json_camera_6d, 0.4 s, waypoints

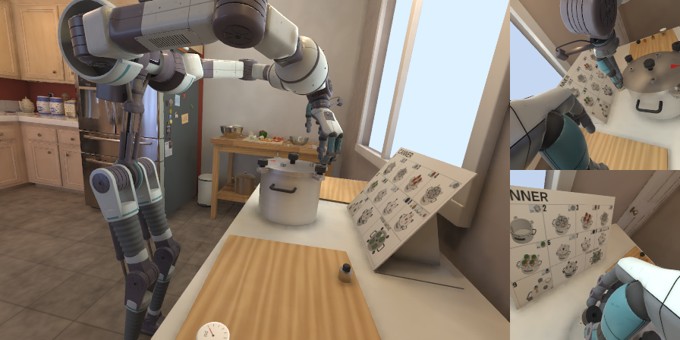R 249 -45 880, -12 91 39, 20 41 -89, 23, tips 21 35 153, 34 79 155, 8 77 154. L 269 -182 1104, -9 97 23, -45 -25 86, 37, tips 21 -19 154, 21 -97 155, 9 -55 93. Base. Camera 1213, 8 -97 -24
{"right": {"position": [0.249, -0.045, 0.880], "rotation": [0.971, 0.031, 0.237, 0.204, 0.409, -0.889], "gripper": 0.023, "thumb": [0.021, 0.035, 0.153], "index": [0.034, 0.079, 0.155], "middle": [0.008, 0.077, 0.154]}, "left": {"position": [0.269, -0.182, 1.104], "rotation": [-0.889, 0.032, -0.457, -0.450, -0.247, 0.858], "gripper": 0.037, "thumb": [0.021, -0.019, 0.154], "index": [0.021, -0.097, 0.155], "middle": [0.009, -0.055, 0.093]}, "base": [0.000, 0.000, 0.000]}

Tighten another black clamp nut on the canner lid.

{"right": {"position": [0.249, -0.045, 0.881], "rotation": [0.926, -0.007, 0.378, 0.348, 0.408, -0.844], "gripper": 0.027, "thumb": [0.021, 0.033, 0.154], "index": [0.034, 0.081, 0.155], "middle": [0.008, 0.079, 0.154]}, "left": {"position": [0.269, -0.181, 1.104], "rotation": [-0.889, 0.033, -0.457, -0.450, -0.249, 0.857], "gripper": 0.037, "thumb": [0.021, -0.019, 0.154], "index": [0.021, -0.096, 0.155], "middle": [0.009, -0.054, 0.093]}, "base": [0.000, 0.000, 0.000]}
